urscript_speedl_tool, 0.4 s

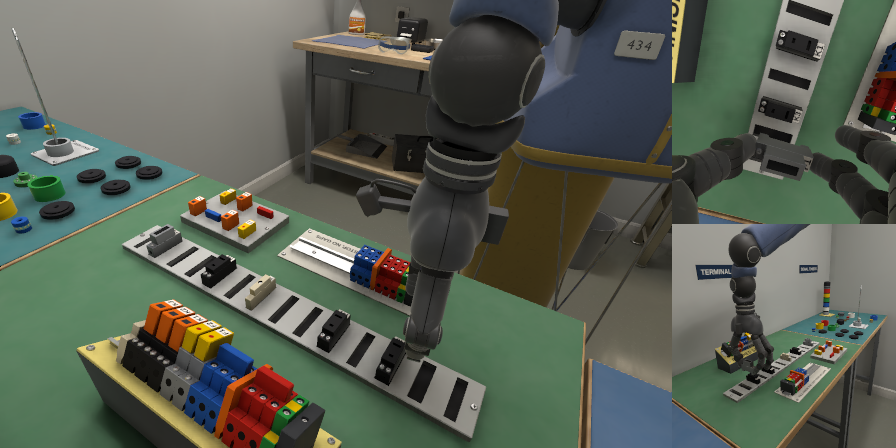R 114 320 289, 0 100 -1, 30 1 95, 61, tips 0 -37 177, 15 58 178, -15 35 178. Camera 418, 3 56 83, 100 -5 0

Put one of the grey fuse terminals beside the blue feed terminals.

speedl(in_tool([0.130, 0.162, -0.075, 0.01, 0.02, 0.00]), a=5)
rq_move(178)
set_thumb([0.000, 0.000, 0.000])
set_index([0.000, 0.000, 0.000])
set_middle([0.000, 0.000, 0.000])
